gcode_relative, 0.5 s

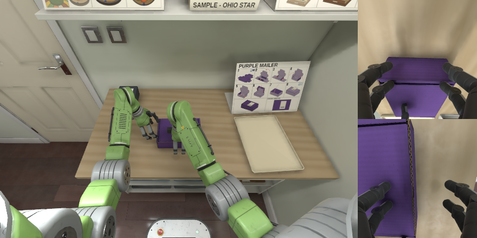R 486 -1 84, 6 0 -100, -100 -1 -6, 88, tips 18 -51 147, 18 53 147, -18 53 147, -18 -52 147. L 568 134 78, 1 -36 -93, 100 2 0, 81, tips 19 48 147, 18 -48 146, -18 -49 147, -18 48 147. Base. Head 0 53. Camera 103 1 779, 60 0 -80, 0 -100 0

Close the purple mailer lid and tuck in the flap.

T1 G91 G1 X-8.4 Y-0.6 Z-2.0 A-0.4 B4.1 C0.0 S90.1
T1 M100 (thumb) 0.0 -1.5 -0.4
T2 G91 G1 X0.0 Y0.0 Z0.0 A0.0 B0.0 C0.0 S80.7
T2 M100 (middle) 0.0 1.1 -0.7
T2 M100 (ring) 0.0 1.3 -0.4
